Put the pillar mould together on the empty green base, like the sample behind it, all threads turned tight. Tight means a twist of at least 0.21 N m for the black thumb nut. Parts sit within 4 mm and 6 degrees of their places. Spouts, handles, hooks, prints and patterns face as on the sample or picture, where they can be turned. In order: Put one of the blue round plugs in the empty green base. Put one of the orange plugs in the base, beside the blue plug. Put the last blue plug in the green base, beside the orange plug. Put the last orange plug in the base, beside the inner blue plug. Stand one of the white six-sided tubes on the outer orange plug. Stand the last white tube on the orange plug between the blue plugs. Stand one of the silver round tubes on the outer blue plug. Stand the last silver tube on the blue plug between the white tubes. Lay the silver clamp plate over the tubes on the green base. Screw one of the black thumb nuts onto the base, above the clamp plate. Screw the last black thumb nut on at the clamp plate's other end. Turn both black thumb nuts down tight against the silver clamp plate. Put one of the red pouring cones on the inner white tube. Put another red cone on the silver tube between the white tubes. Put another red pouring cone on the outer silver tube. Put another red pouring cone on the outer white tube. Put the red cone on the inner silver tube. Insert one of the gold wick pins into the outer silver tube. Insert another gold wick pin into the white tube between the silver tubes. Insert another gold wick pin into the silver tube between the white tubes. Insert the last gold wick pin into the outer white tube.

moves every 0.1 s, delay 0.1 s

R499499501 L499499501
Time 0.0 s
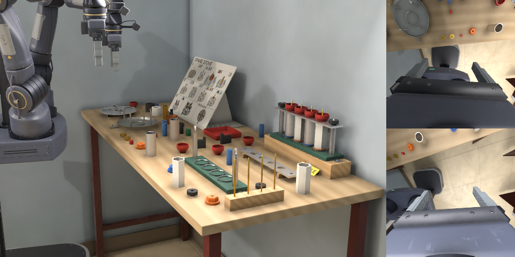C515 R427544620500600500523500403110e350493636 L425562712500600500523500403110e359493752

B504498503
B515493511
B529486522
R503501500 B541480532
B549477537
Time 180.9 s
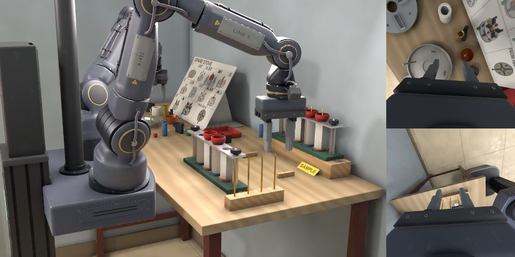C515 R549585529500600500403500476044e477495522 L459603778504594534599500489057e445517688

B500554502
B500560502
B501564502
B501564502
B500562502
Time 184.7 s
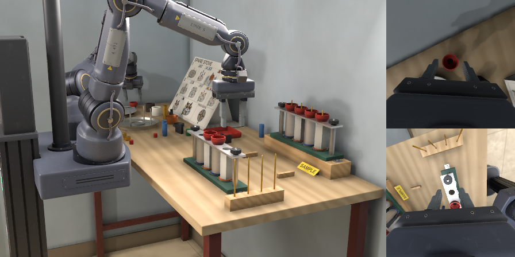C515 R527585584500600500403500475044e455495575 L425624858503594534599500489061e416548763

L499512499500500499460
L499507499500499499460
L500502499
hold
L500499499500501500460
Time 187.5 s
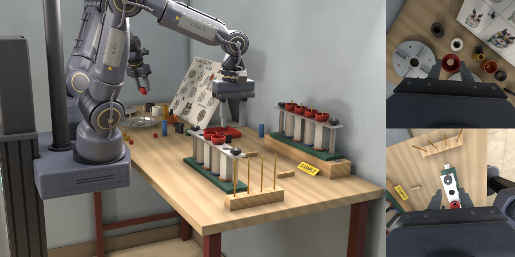C515 R527585584500600500403500475044e455495575 L446601803522594527578500437044e406502728

L524496437499519500500
L523496437499519500500
L523496436499519500500
L523496436499519500500
L523496437500519500500
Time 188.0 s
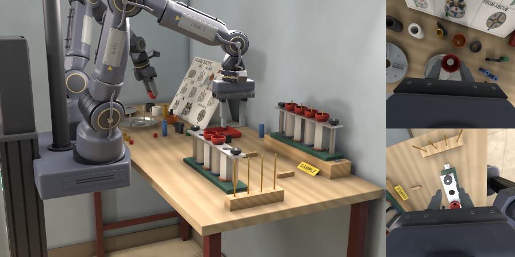C515 R527585584500600500403500475044e455495575 L458599770529594517551500414044e396495718

L523496437500519500500
L523496438499519500500
L522496438499519500500
L522496436499519500500
L522496436500519500500
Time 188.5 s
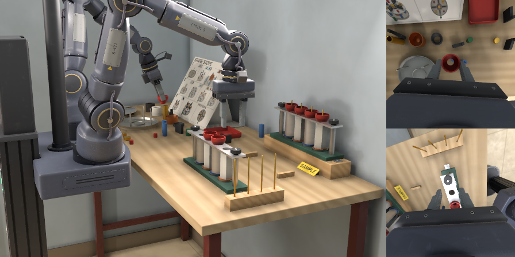C515 R527585584500600500403500475044e455495575 L469597740533594508522500403044e392494714

L523496436500519500500
L522496437499519500500
L522496437499519500500
L522496438499519500500e522498488
L521496437499519500500
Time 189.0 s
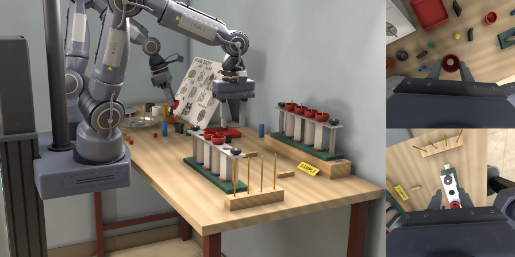C515 R527585584500600500403500475044e455495575 L482595703533594495484500401044e401493710

L522496436499519499500
L522496436500519499500
L521496438500519500500
L521496437499519500500
L521496438499519500500
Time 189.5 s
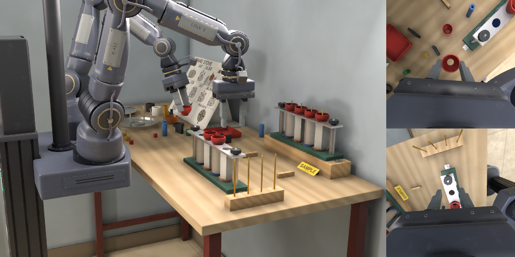C515 R527585584500600500403500475044e455495575 L493594672529594485454500411044e413494703

L520497440499519499500
L520500440500519499500
L518504445500517500500
L515508454499514500500
L511511466499510499500
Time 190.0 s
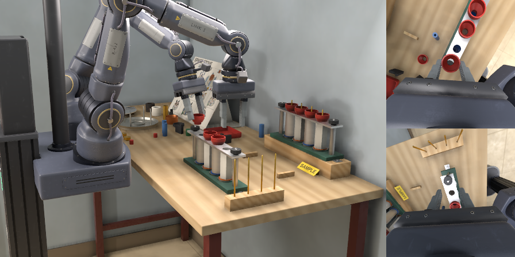C515 R527585584500600500403500475044e455495575 L504594641522595476428499431044e431499692

L506509481499506499500
L502505491
L500502498500501500500
hold
hold
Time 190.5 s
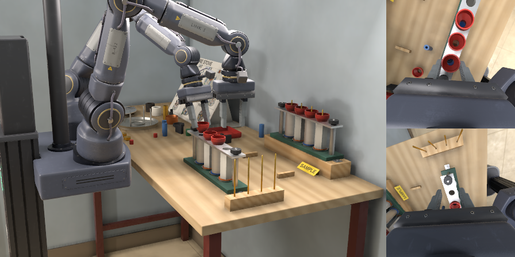C515 R527585584500600500403500475044e455495575 L506598633520594473422499437044e438503687

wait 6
L498499502
hold
hold
hold
L499501501
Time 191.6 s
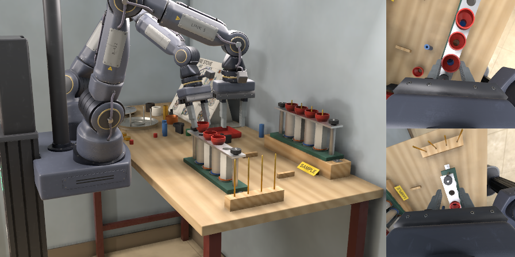C515 R527585584500600500403500475044e455495575 L506598634520594474422499437044e438503688

L499502501
L499504502500499499500
L499506502
L499508501
L499508501
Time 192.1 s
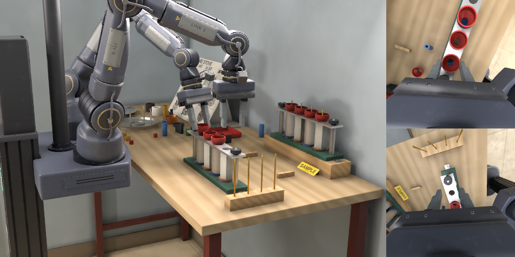C515 R527585584500600500403500475044e455495575 L506600634521594474423500437044e438504687

L499507501
L499504501
L499502501
hold
hold
L499501501500500500513
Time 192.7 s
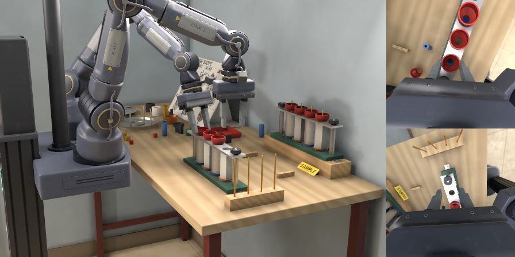C515 R527585584500600500403500475044e455495575 L506603634521594473423500437044e440505687

hold
hold
hold
hold
L498499500
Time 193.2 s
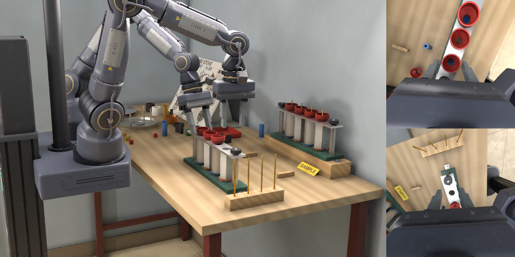C515 R527585584500600500403500475044e455495575 L507603634521594473423499437057e440505687

hold
hold
hold
L499498500
R499499501500500500517 L499496500
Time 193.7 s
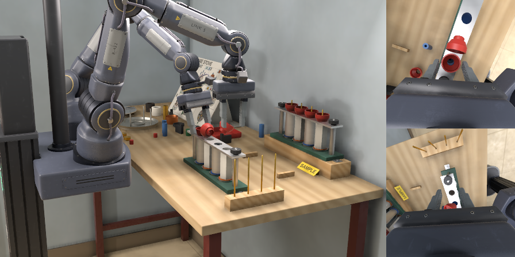C515 R527585584500600500403500475044e455495575 L506603634521594473423500437057e440505687

R498499502 L498489502
R498500505 L495483505501500500500
R497502514 L490479511502500501500
R497504525500501500500 L484479519503500502500
R496507538 L477482530504500503500
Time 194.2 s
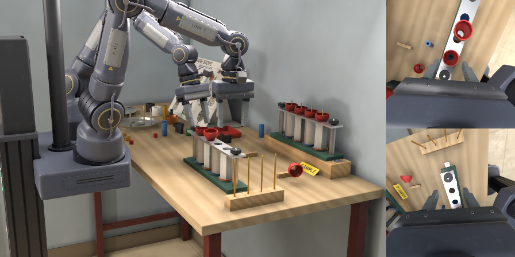C515 R527586588500600500403500475061e456495575 L504596637520595475423500437057e436502689

R495509547500502500500 L471487537505500504500
R495510553 L467490541506500505500
R495510555500502499500 L466492542506500505500
R495511555 L466492541506500505500
R494511555500502500500 L466492541506500506500
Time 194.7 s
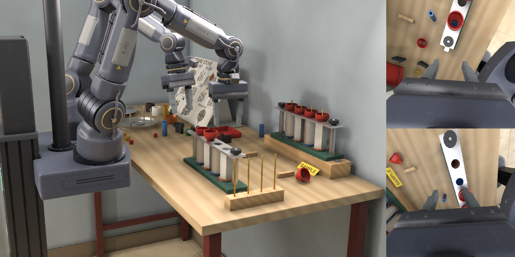C515 R525592616500600499402500478061e463495586 L487590660512598485423500437057e418495700

R495511554501502500500 L466492541506500506500
R495512555501502500500 L466492542507500505500
R495515553 L467492541507500505500
R495519551500501500500 L469493538506500505500
R495525548500502500500 L474494532505500504500
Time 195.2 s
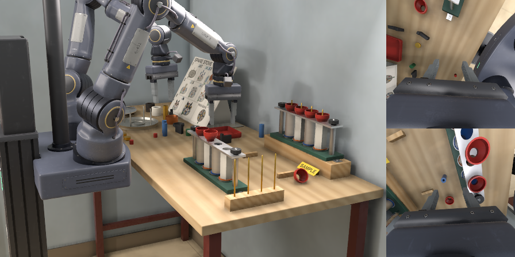C515 R523598642500600500402500481061e469498600 L472586679504600495423500437057e405493707

R496530545 L480495524504500503500
R497534539501501499500 L489497513
R497536533501501499500 L495498505501500501500
R497532526501501500500 L498499501
R498524518
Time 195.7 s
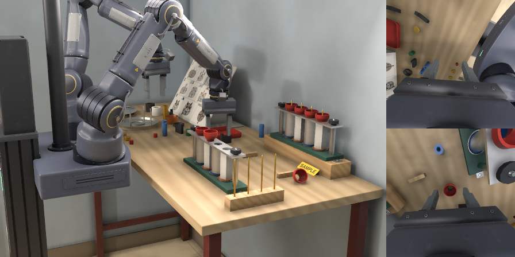C515 R522616663500600499401500484061e477507620 L465584688500600500423500437057e396493710

R499514509
R499506504
hold
hold
hold
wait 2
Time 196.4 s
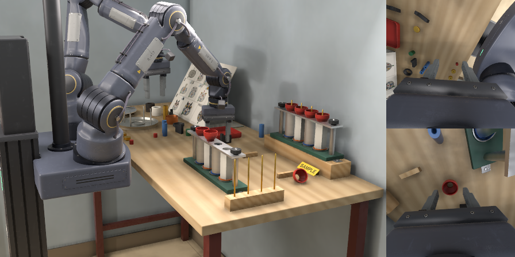C515 R521621667500600500401500484061e479511626 L465584688500600500423500437057e397493710

hold
hold
L499500499
L499500498
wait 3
R500501500
R500505499
R500512499
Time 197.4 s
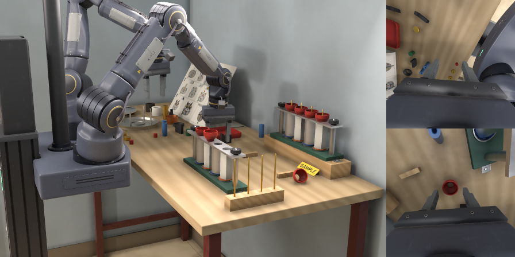C515 R522622668500600500401500484061e479511626 L465584688500600500423500437057e397493710

R500517498500500500460
R500514498500501500460
R500508499500501500460
hold
R499500499500500499460
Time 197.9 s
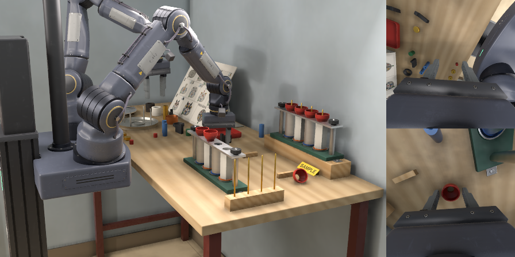C515 R522628667500600500401500485050e482514628 L465584688500600500423500437057e397493710

R499499499500500499460
R499499499500500500490
R500499500500500500490
R500499500500500500490
hold
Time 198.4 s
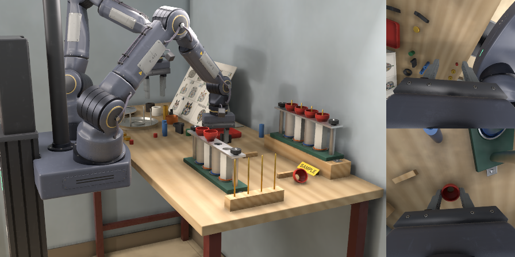C515 R522628667500600500401500485044e481514628 L465584688500600500423500437057e397493710

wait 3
R499498499
R499494498
R499485496
R499475493
R499463487
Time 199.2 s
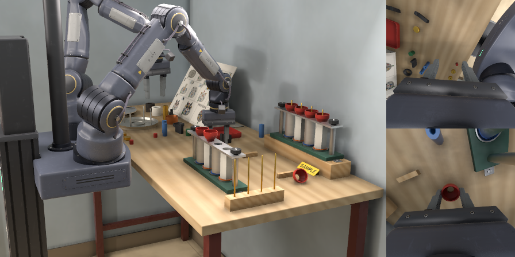C515 R522624666500600500401500485044e480513627 L465584688500600500423500437057e397493710

R500455482
R500455475
R501459467
R501466458
R501472452
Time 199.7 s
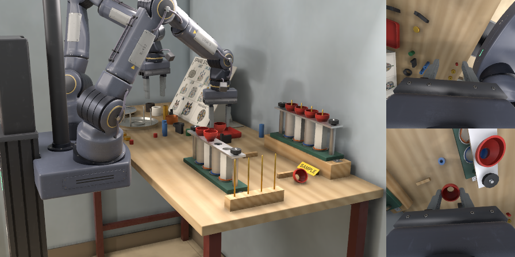C515 R522602653500600500401500485044e472502613 L465584688500600500423500437057e397493710

R500478448500499500500
R501482446
R501486444
R501490443
R501496445
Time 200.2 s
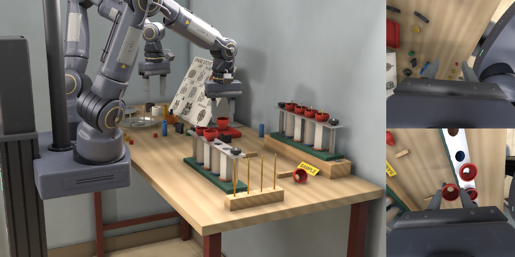C515 R523592625500600501401501484044e464496592 L465584688500600500423500437057e397493710

R501499445
R501503449
R501507455
R500511468
R499512480
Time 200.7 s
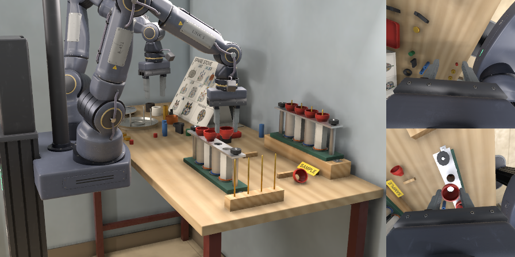C515 R524594599500600500401500484044e459495580 L465584688500600500423500437057e397493710

R500509491
R500505497
hold
hold
hold
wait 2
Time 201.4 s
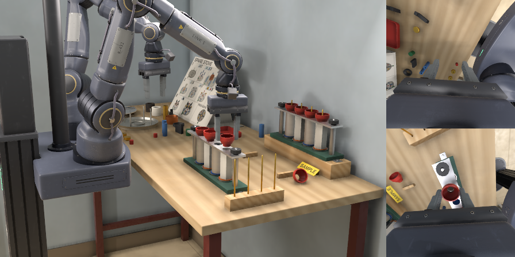C515 R524598595500600500401500484044e460495580 L465584688500600500423500437057e397493710

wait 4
R498499501
hold
hold
hold
R499501500
R500502500
R499504500499500501500
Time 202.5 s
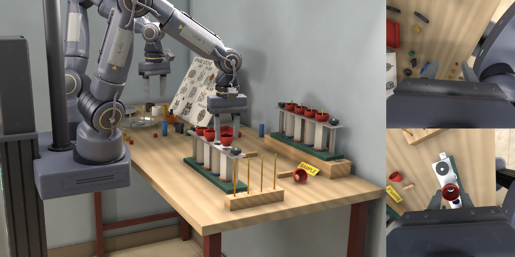C515 R524598595500600500401500484044e460495580 L465584688500600500423500437057e397493710

R499506501
R499508501
R499508500
R499506500
R499504500
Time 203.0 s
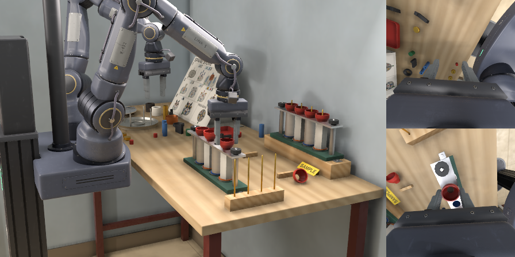C515 R524602596499600499401499484044e463496582 L465584688500600500423500437057e397493710

R499502500
hold
hold
R499501500500500500513
hold
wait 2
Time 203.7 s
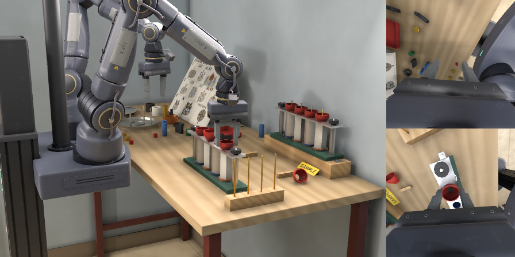C515 R524602595500600500401500484044e463496582 L465584688500600500423500437057e397493710

hold
L499499500
hold
hold
R499498500
R499495500
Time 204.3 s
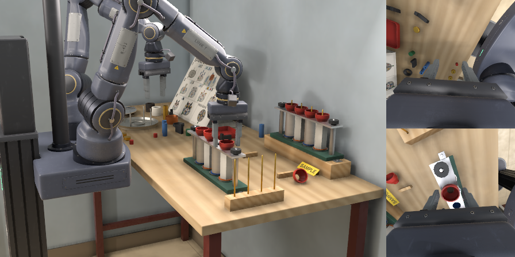C515 R524603595499600499401499484057e463496582 L465584688500600500423500437057e397493710

R500488500
R502481500501500500506
R507475501502499500500
R515474501504498501500
R528481502508498502500
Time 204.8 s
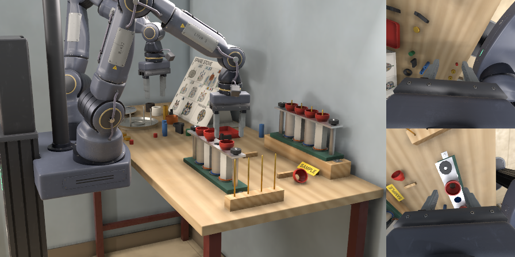C515 R526594596499600501401500483063e461495581 L465584688500600500423500437057e397493710

R540490502511497502500
R546502503512496502500
R549511503512496502500
R549520503513496503500
R548525502513496503500
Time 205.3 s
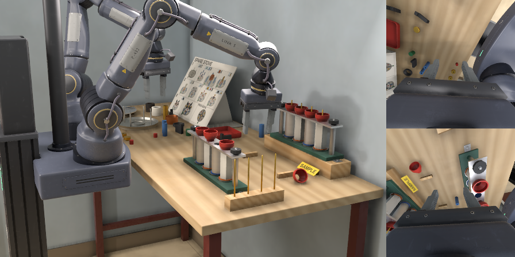C515 R549594597494598521403499477063e477503584 L465584688500600500423500437057e397493710

R547527502512496502500
R544527503512496502500
R541528503511496502500
R537528502509497502500
R528526502507498502500
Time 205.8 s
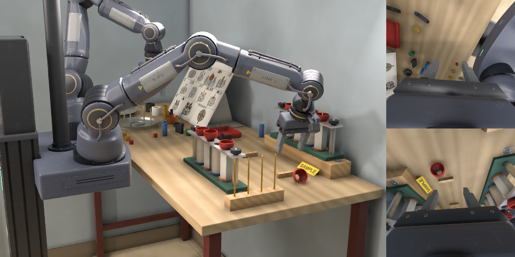C515 R573609598486590541405500469063e504531583 L465584688500600500423500437057e397493710

R518521501505499501500
R509513501503500500500
R503505501
R500501501
hold
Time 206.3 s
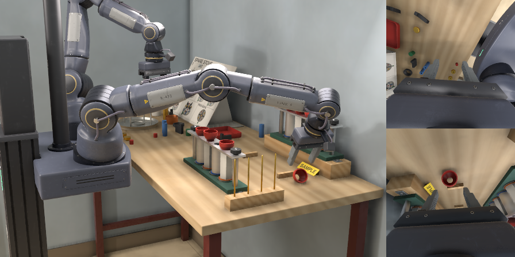C515 R580617598484587546405500468063e513553581 L465584688500600500423500437057e397493710

hold
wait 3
R498501500
R498505500
R499513500
R499520501
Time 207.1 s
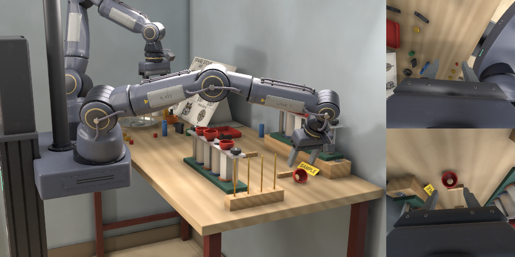C515 R580619598484587546405500468063e513553581 L465584688500600500423500437057e397493710

R499523501
R499520500500501500460
R498513500500501500460
R499505500500500499460
R499501501500500500460
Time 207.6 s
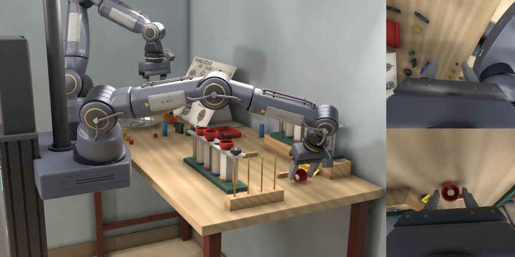C515 R580629598485587547405500469044e514558581 L465584688500600500423500437057e397493710

R498500500500500500460
R498500500500500500490
R498500500500500500490
R499500500500500500490
hold
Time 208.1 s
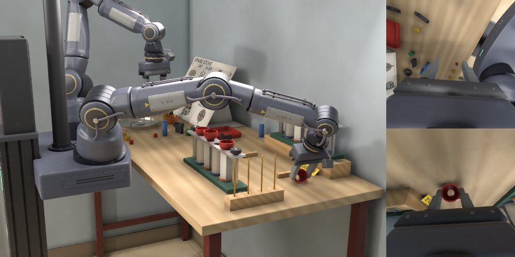C515 R580629598485587547405500469043e514558581 L465584688500600500423500437057e397493710

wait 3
R499499501
R498497501
R497491501499500499500
R495483501498500499500
R488476502495500498500
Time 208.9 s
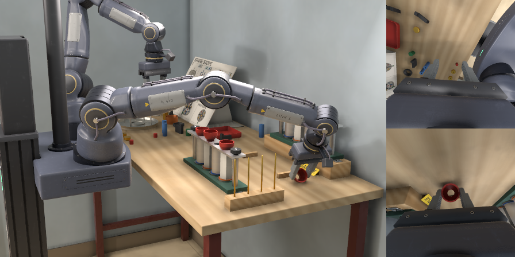C515 R580628598485587546405500469043e513556581 L465584688500600500423500437057e397493710

R480472503491499497500
R470471504487498496500
R464471505484498495500
R459472505482498494500
R458474505482498494500
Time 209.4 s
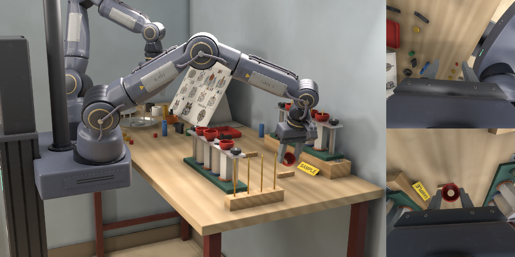C515 R569614600490595530406500467043e502527587 L465584688500600500423500437057e397493710

R458474506482498494500
R459474506482498494500
R459474505482499494500
R459474505482499494500
R459475505482498494500e459476504
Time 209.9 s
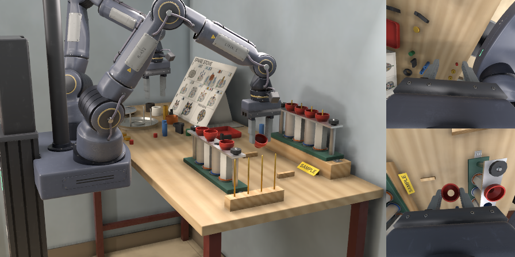C515 R548601603502600497407501464043e479503596 L465584688500600500423500437057e397493710

R459476506482498494500e461481501
R460482506482498493500
R461490505483499493500
R466500504485499494500
R472509504487499495500
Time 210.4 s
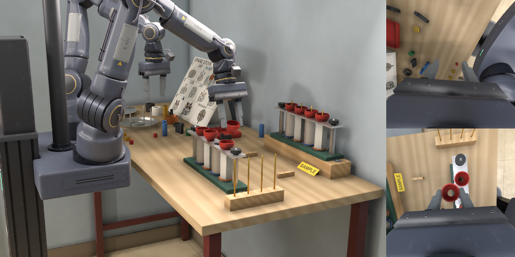C515 R525591606516592464408501460043e457493598 L465584688500600500423500437057e397493710

R482515502491500497500
R489517501495500498500
R494513500
R497507500
hold
